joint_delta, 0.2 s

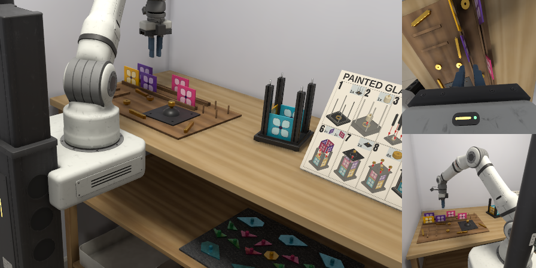R joints -31 36 83 0 61 -47, 581 314 168, 0 0 -100, 98 -21 0, 19. Torso joints 508. Base. Camera -669 -1005 626, 70 60 -39, 67 -74 6

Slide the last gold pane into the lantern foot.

R446563419500518468500 B500500500
